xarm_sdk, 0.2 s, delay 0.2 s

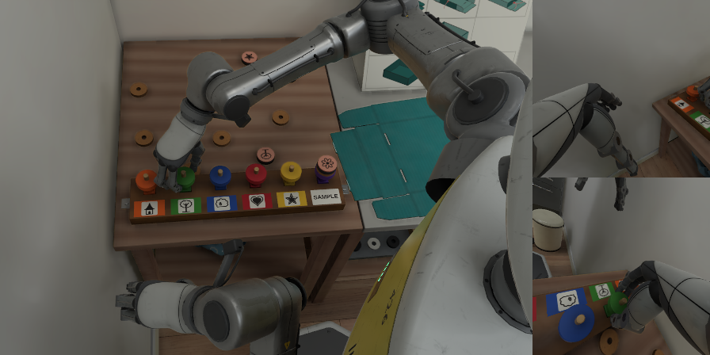R 542 -194 847, -1 -1 -100, 24 97 -2, 38, tips 14 24 134, 26 78 135, 7 79 135, -11 44 66. L 410 46 926, 19 -29 -94, -86 -51 -2, 104, tips 9 10 133, 25 -112 135, 6 -113 135, -11 -113 131. Base. Camera 202 209 1718, 19 -48 -86, -88 -47 7
right.set_servo_cartesian([542.2, -193.7, 846.5, -179.1, -0.4, 165.9])
right.set_gripper_position(308)
right.move_thumb(14.3, 24.4, 134.0)
right.move_index(26.2, 77.5, 135.3)
right.move_middle(7.0, 78.8, 135.2)
right.move_ring(-11.0, 43.5, 66.2)
left.set_servo_cartesian([409.6, 46.3, 926.3, -179.0, -20.4, -59.7])
left.set_gripper_position(850)
left.move_thumb(8.8, 9.9, 133.1)
left.move_index(24.9, -112.5, 134.8)
left.move_middle(6.5, -112.6, 135.3)
left.move_ring(-11.4, -113.3, 131.3)
base.move(0.0, 0.0, 0.0)

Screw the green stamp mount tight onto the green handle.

right.set_servo_cartesian([541.3, -191.3, 846.7, -180.0, 0.0, 116.2])
right.set_gripper_position(184)
right.move_thumb(16.2, 45.2, 129.0)
right.move_index(24.7, 66.9, 133.3)
right.move_middle(6.7, 66.9, 132.1)
right.move_ring(-11.0, 44.8, 61.3)
left.set_servo_cartesian([409.6, 45.8, 926.2, -178.9, -20.3, -59.7])
